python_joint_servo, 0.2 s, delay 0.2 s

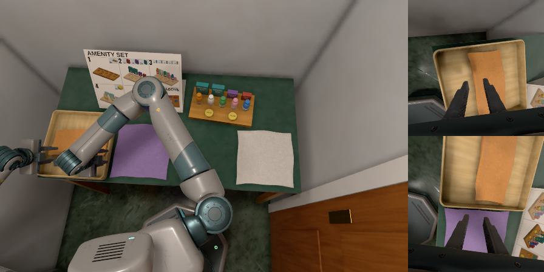R joints 97 6 -99 113 -99 95 50, 514 31 111, 28 -19 -94, 79 -52 33, 36. L joints 82 49 -81 112 -103 78 119, 633 214 111, 28 -19 -94, 78 -52 34, 36. Torso joints 631. Base. Camera 53 -192 1161, 29 -17 -94, -50 -86 0
right.servo_j([1.691, 0.105, -1.720, 1.966, -1.734, 1.659, 0.874])
right.gripper.move(0.036)
left.servo_j([1.435, 0.859, -1.410, 1.961, -1.804, 1.357, 2.086])
left.gripper.move(0.036)
torso.move(0.631)
base.move(0.000, 0.000, 0.000)

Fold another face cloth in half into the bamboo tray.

right.servo_j([1.671, 0.382, -1.688, 2.185, -1.679, 1.603, 0.815])
right.gripper.move(0.044)
left.servo_j([1.486, 0.625, -1.461, 1.946, -1.755, 1.498, 2.303])
left.gripper.move(0.044)
